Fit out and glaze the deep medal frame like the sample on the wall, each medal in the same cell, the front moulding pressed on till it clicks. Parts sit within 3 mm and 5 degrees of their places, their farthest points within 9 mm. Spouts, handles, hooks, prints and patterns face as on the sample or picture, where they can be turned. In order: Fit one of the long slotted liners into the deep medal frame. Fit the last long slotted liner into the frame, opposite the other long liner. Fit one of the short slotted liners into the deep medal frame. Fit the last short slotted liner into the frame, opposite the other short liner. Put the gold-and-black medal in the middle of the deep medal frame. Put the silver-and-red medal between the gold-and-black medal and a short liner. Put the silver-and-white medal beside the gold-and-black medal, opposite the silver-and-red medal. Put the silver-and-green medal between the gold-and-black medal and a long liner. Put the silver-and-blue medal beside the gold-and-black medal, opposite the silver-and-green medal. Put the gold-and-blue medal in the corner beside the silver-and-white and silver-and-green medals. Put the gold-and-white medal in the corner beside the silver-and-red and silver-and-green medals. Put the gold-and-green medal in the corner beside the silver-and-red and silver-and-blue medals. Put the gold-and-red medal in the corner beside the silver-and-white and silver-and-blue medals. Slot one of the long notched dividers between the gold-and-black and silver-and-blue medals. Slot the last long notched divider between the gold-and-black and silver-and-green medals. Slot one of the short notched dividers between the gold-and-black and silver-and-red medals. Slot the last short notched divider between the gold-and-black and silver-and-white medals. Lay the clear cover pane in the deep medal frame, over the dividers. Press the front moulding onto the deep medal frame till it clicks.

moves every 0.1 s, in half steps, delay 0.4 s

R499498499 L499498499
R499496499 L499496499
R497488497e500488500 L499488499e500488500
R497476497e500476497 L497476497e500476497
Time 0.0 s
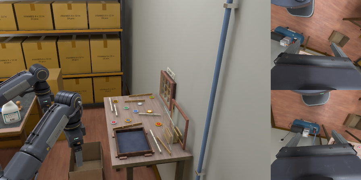C526 R444652419500600500452500588110e419623351 L395651483500600500451500587110e340620435

R497464497e500462497 L497464497e500462497
R499456499e500458500 L500454497e500458500
R499446499e499456504 L500446497e500456506
R499442499e500456506 L499444499e500456506
R499448499e500456503 L497450497e500456503
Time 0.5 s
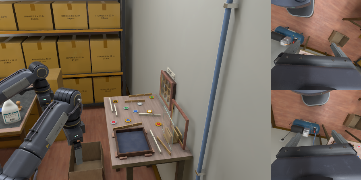C526 R444648419500600500452500588110e419621351 L395647483500600500451500587110e340617435

R500456497e500456500 L499454499e500456500
R499458499e500458500 L499456499e500458500
R499454499e500458500 L499454499e499458501
R497458497e501458499 L497458497e499458499
R497456497e500456497 L499456499e500456500
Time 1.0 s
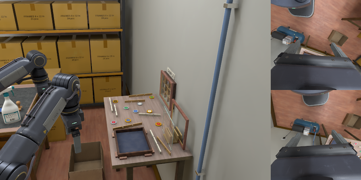C526 R444635419500600500452500588110e419609352 L395635483500600500452500587110e340606436

R497456497e500456500 L499456499e500456500
R499456499e500456500 L499454499e500456500
R499454499e500454500 L497454497e499454499
R499454499e500454500 L497454497e500454500
R497454497e500456500 L499454499e500456500
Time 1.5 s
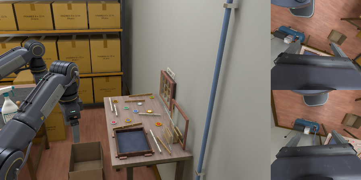C526 R444624419500600500452500588110e419598352 L395623483500600500452500587110e340595436

R500456497e500456500 L499454499e500456500
R500458497e499456499 L499458499e499456499
R497456497e499454499 L499456496e499456499
R497460497e500456497 L499460496e499456496
R499470499e500458494 L497470497e499458493
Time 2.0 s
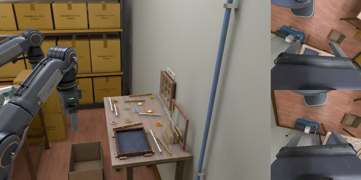C526 R444613419500600500452500588110e419587352 L395612483500600500452500587110e340583436

R500482497e501472496 L499482499e499472496
R497492497
hold
hold
hold
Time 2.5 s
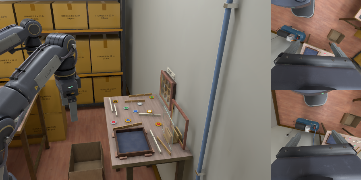C526 R444603419500600500452500588110e419575351 L395602483500600500451500587110e340572435

hold
B502502499
B505507497
B509513495
B514519493
B518525491
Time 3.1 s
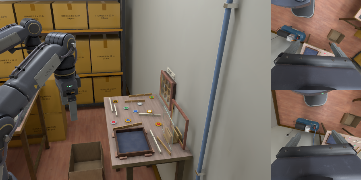C526 R444603419500600500452500588110e419574351 L395602483500600500452500587110e340571435

B523531489
B527536487
B530540485
B533545483
B536548482
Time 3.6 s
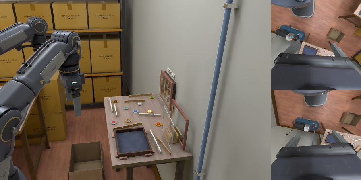C526 R446603427500600500454500589110e420574359 L399602493500600500454500589110e342571444

B540552480
B541554480
B543558478
B544560478
B545559478
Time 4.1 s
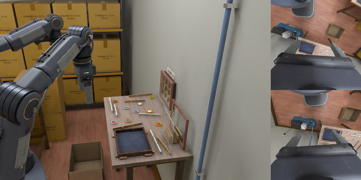C526 R453603450500600500459500591110e423574382 L410602518500600500459500591110e350571472

B547561477
B546561477
B544560478
B544558478
B543556479
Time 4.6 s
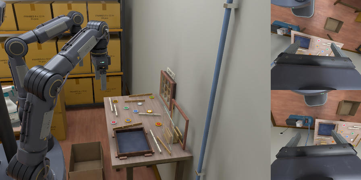C526 R464603480500600500466500594110e429574414 L427602551500600500466500594110e363571509

B542555479
B538552481
R497498497 B535548482
B533544483
B531540484
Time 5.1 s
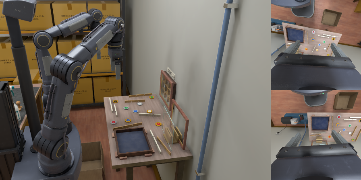C526 R479603509500600500474500597110e438574446 L447602583500600500474500597110e380571546

B526535487
B522530489
B517524491
B514518493
B509513496
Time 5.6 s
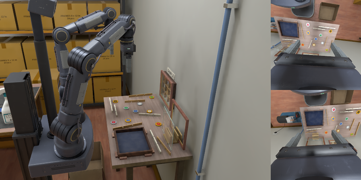C526 R491603530500600500480500598110e446574471 L464602606500600500480500598110e395571574

B505507498
hold
hold
hold
hold
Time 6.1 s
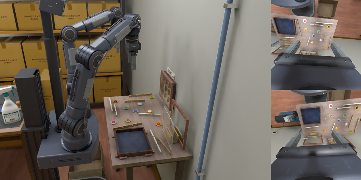C526 R497603539500600500482500598110e451574482 L472602616500600500482500598110e403571587

hold
hold
hold
hold
hold
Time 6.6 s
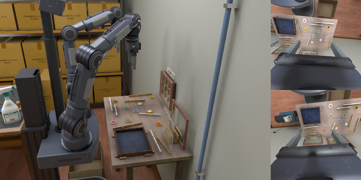C526 R497603539500600500483500598110e451574483 L472602616500600500482500598110e404571588

L497498497
L494498497
hold
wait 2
R500508486 L498510507500506500460
R503520472 L497526517500512500460
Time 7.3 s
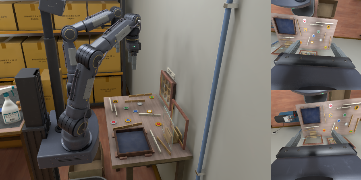C526 R497603540500600500483500598110e451574483 L471602616500600500482500598110e403571588

R509538446 L495550535500524500460
R514556425 L495572552500534500500
R518572407 L495594564500542500460
R523578400 L492608566501548499460
R523582394 L488618562501552499460
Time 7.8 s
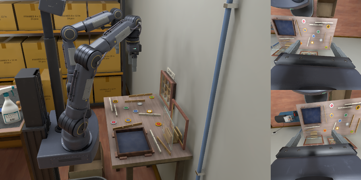C526 R497606536500600500482500598110e451574481 L471606618500600500488500599102e403571589

R523584391 L485624556501554499460
R520582394 L481624546500554500471
R521582393 L478630538500554500500
R521580396 L474628525501554499500
R523582394 L471632517501554499500
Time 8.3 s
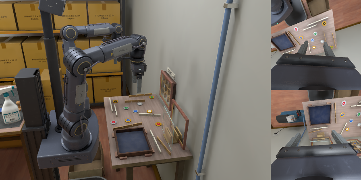C526 R504625512500600500483500598110e444574464 L469633634500600500528501596048e401572595

R523584394 L469632508501552499500
R523582394 L469630502501550499500
R523582394 L467632498501550499500
R521582396 L469628497500550500500e512536581
R520576403 L472616497500546500500e510544585
